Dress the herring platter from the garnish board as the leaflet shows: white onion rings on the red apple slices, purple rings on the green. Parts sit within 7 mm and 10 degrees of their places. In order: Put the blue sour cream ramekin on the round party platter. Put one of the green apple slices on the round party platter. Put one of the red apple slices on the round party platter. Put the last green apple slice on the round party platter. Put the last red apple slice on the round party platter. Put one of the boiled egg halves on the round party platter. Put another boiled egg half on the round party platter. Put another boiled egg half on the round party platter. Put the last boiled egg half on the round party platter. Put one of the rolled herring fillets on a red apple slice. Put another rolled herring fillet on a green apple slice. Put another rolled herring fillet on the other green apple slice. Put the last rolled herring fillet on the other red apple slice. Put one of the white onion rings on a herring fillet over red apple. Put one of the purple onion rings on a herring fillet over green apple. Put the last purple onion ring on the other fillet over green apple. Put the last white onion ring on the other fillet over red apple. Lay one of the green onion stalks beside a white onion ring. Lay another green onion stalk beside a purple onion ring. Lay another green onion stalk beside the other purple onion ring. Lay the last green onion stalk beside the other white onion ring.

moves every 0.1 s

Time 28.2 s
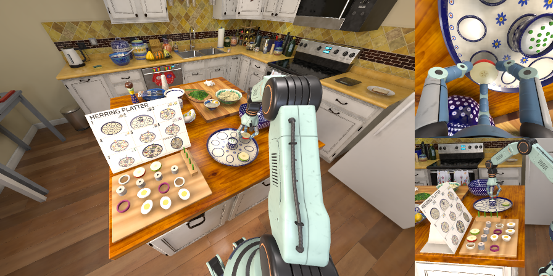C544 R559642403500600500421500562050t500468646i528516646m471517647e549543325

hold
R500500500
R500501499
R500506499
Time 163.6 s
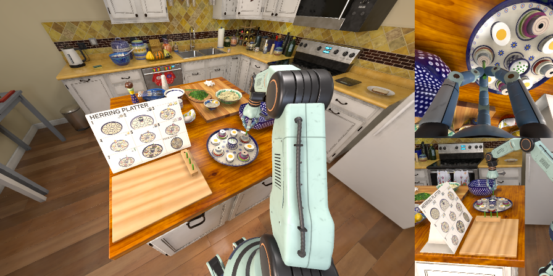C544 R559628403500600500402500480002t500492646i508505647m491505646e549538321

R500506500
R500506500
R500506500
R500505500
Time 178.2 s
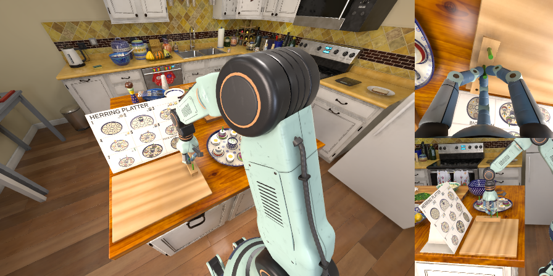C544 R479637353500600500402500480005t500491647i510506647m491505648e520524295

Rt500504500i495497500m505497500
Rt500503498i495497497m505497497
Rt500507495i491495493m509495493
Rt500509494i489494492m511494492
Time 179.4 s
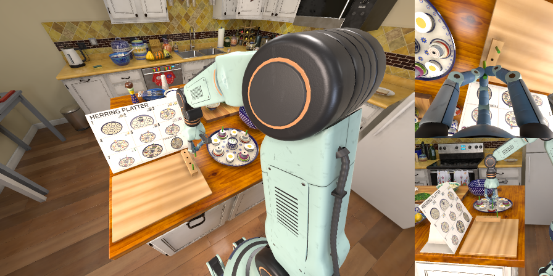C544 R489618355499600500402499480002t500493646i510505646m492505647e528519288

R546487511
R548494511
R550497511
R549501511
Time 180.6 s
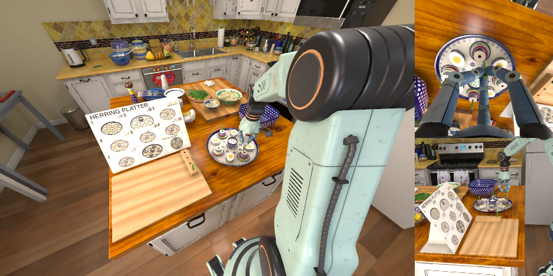C544 R547623368499600500402499480002t500493646i510505646m492505646e543518292

R512511503
hold
R501502500
hold
hold
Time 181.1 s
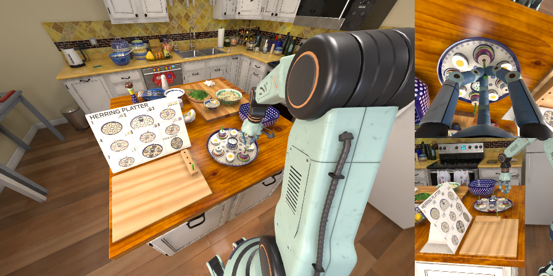C544 R551626369500600500402500480002t500493646i510505646m492505646e544519294

hold
R500502500
R500504500
R500506501
R500506500
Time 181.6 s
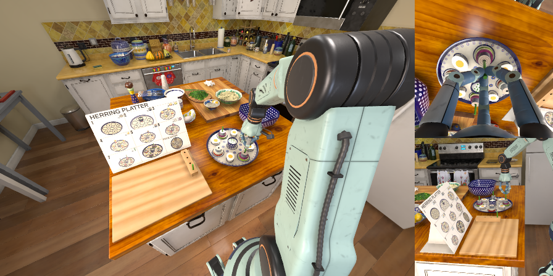C544 R551628369500600500402500480002t500493646i510505646m492505646e544520295

R500506500
R500506500
R500506500
R500505500
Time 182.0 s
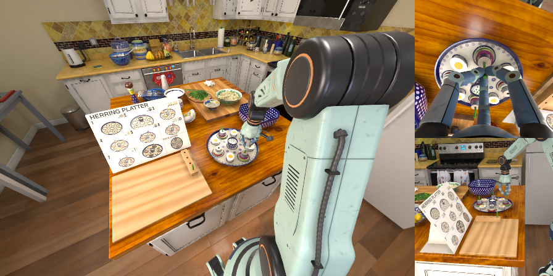C544 R551631369500600500402500480002t500493646i510505646m492505646e544520296

R500505500
R500505500
R500505500
R500506500
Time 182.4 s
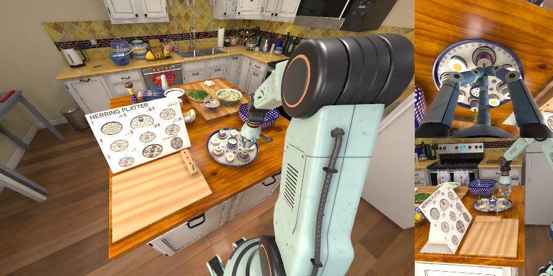C544 R551633369500600500402500480002t500493646i510505646m492505646e544521298

R500506500
R500505500
R500504500
hold
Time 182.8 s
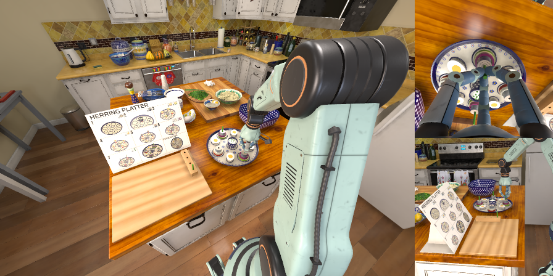C544 R551635369500600500402500480002t500493646i510505646m492505646e544522299

hold
hold
Rt500504498i493497497m506497497
Rt500501500i499499500m501499500
Rt500498500i502501500m499501500
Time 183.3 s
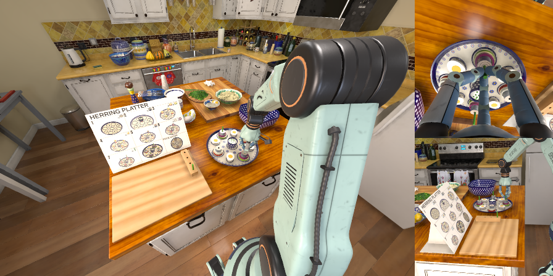C544 R551635369500600500402500480004t500492647i510506647m491505647e544522299

Rt500496500i503502500m497502500
Rt500493499i505503499m495503499
Rt500493500i505503500m495503500
Ri502501500
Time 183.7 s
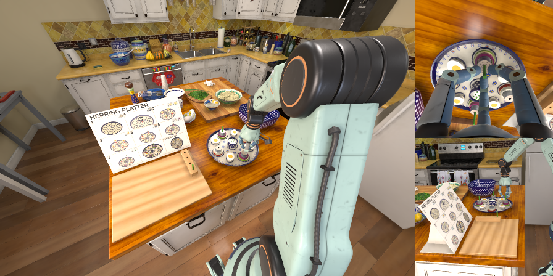C544 R551635369500600500402500480016t500484646i515508646m487508647e544522299

hold
R500498500i499500500
R500491500
R499483500
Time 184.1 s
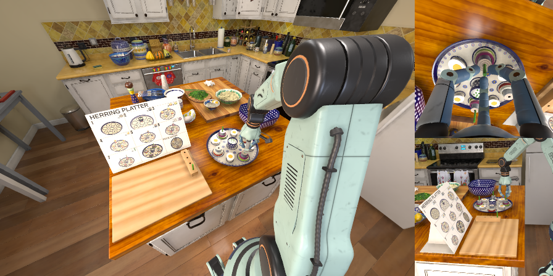C544 R551632369500600500402500480018t500483647i515508646m486508647e544521298

R496475498
R489470496
R477471492
R466475488
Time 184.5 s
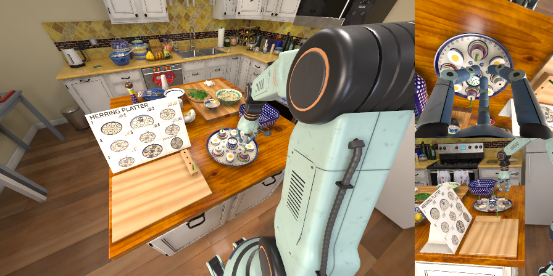C544 R543620367500600501402500480018t500483647i515508646m485508647e542518290

R459483485
R456491483
R455496483
R455499483
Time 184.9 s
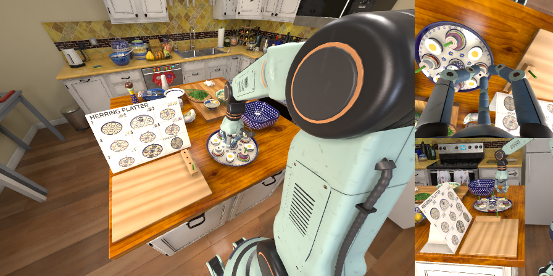C544 R524616359501600501402501480018t500483647i514508646m485508647e538515283

R455503483
R454506483
R454508484
R456509484
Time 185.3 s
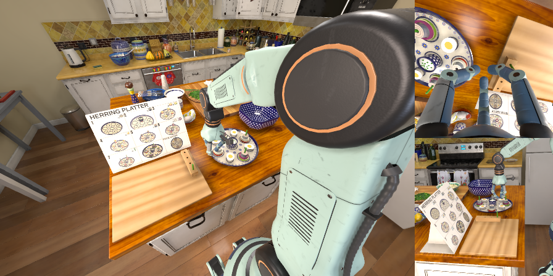C544 R504619352501600500402501480018t500483647i514508646m485508647e535515281

R456511484
R459513485
R466514488500499501500
R474514490
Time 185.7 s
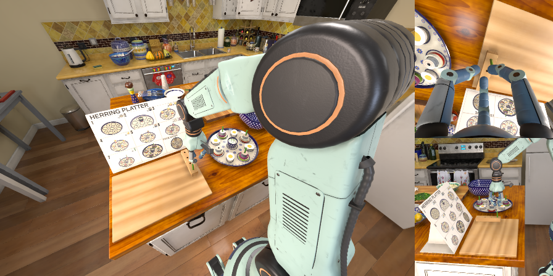C544 R487624345501600500402501479018t500483647i514508646m485508647e530517283

R483512493
R491509497
R497505499
hold
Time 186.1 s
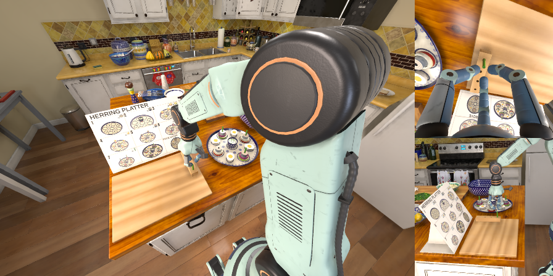C544 R483628344500600500402500479018t500483647i514508646m485508647e527518285

hold
R500506500
R500513500
R500517500
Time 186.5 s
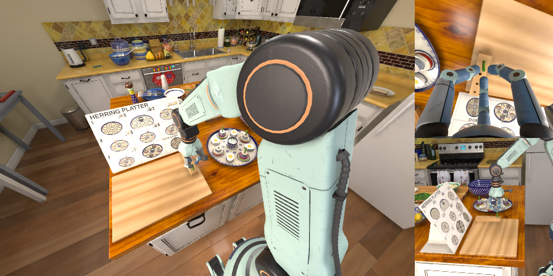C544 R483632344500600500402500479018t500483647i514508646m485508647e526518286

R500517500t500505500i496498500m505497500
R500513500
R500508500t500505500i496497500m505497500
Rt500505500i496497500m505497499
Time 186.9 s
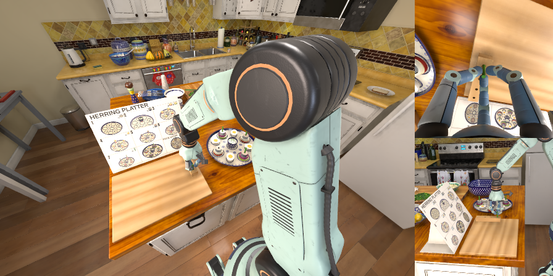C544 R483637344500600500402500479007t500489647i511506647m490506647e524520289

Rt500505500i496497500m505497499
Rt500503500i497499500m503498500
Rt500503498i495498497m505497497
Rt500506496i491495494m509495494
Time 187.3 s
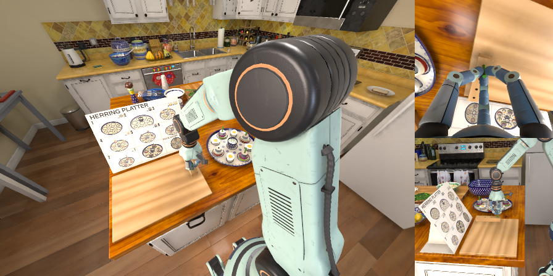C544 R483636344500600500402500479004t500491647i509505647m492505647e524520289

Rt500507495i490494493m511494493
R500499500m510495494
R500494500
R501487500i491495495
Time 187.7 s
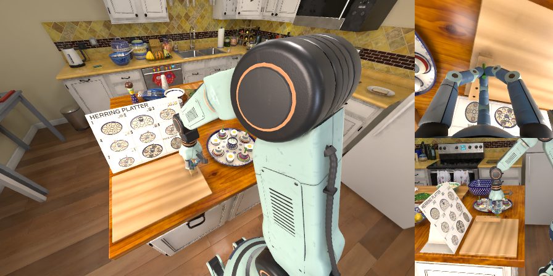C544 R483635344500600500402500479002t500491646i509505646m493504646e525520288

R502478501t500507497
R504472504
R513471514
R523475524
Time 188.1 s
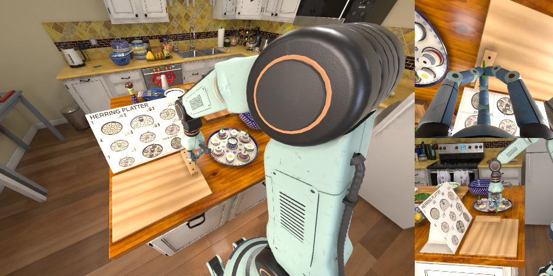C544 R488623348500600500402500479002t500491646i509505646m493504646e528517285

R529483530
R531489532
R532494533
R532498533
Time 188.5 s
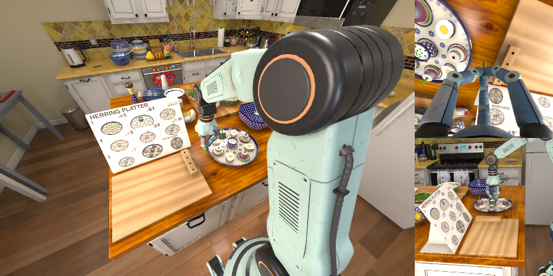C544 R501618362499600500402499479002t500491646i509505646m493504646e531518289

R533502533
R532506531
R526511525
R519515519
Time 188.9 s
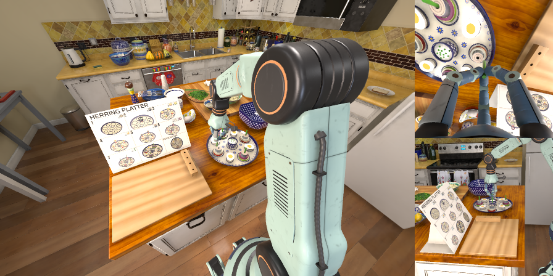C544 R514622375499600500402499479002t500491646i509505646m493504646e533522297

R511515512
R505512505
R502507501
hold
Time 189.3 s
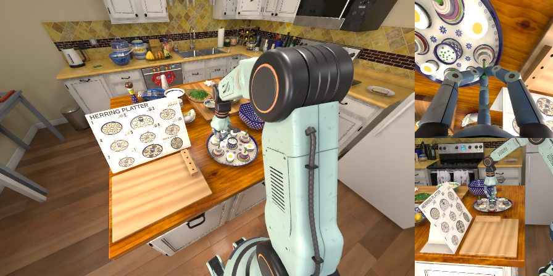C544 R517626377500600500402500479002t500491646i509505646m493504646e533524301

hold
R499500500
hold
hold
R500501500
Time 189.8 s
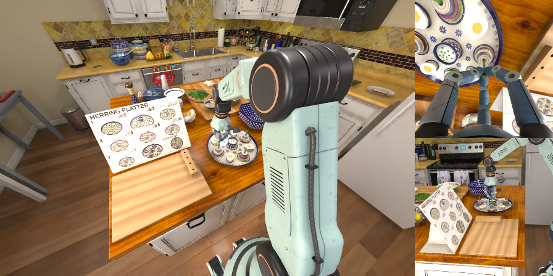C544 R516626377500600500402500479002t500491646i509505646m493504646e533524301

R499503501
R499505501m509494494
R500506501
R500506500
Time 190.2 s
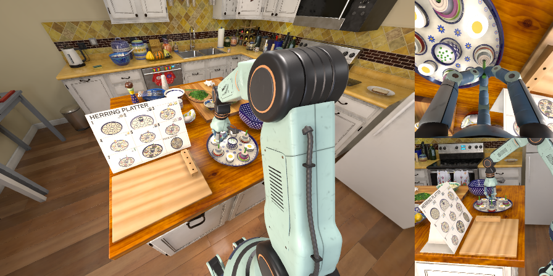C544 R516629377500600500402500479002t500491646i509505646m492504646e533525302

R500506500
R500505500
R500505500
R500505500
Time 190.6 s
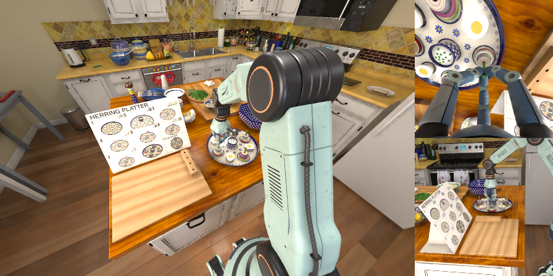C544 R516631377500600500402500479002t500491646i509505646m492504646e533525303

R500506500
R500506500
R500506500
R500506500
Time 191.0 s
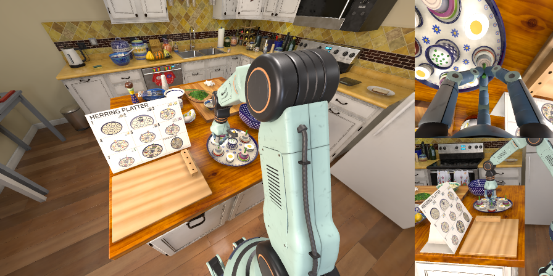C544 R516634377500600500402500479002t500491646i509505646m492504646e533526304

R500505500
R500504500
R500503500
hold
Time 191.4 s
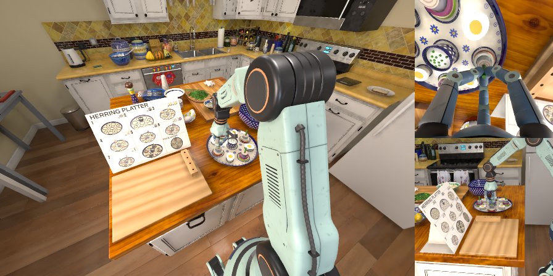C544 R516635378500600500402500479002t500491646i509505646m492504646e532527305

hold
Ri493495496m508495496
Rt500503498i497498498m504498498
Rt500499500i500501500m499500500
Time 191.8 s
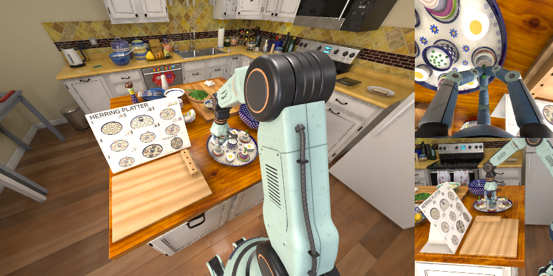C544 R516635378500600500402500479004t500490646i509505646m492504647e532527305

Rt500497500i502501500m498501500
Rt500496500i504502500m496502500
Rt500494500i505503500m494503500
Rt500496500i503502500m495503500
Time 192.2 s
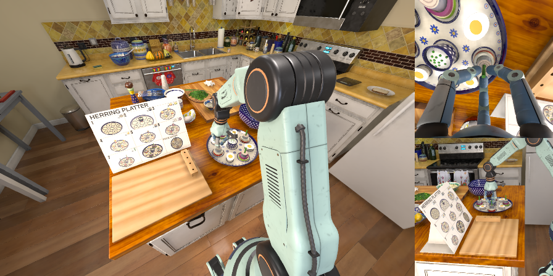C544 R516635378500600500402500479014t500485646i513507646m487507647e532527305

Rm497502500
Rm499501500
R500495500
R500488500
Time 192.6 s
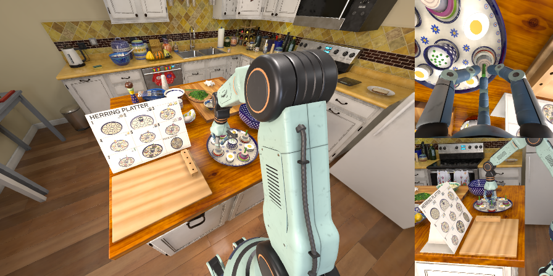C544 R516634377500600500402500479016t500484646i514508646m486508647e532527305

R500478497
R501469494t500497500i502502500m498501500
R503462487t500488500i510506500m490506500
R506458478
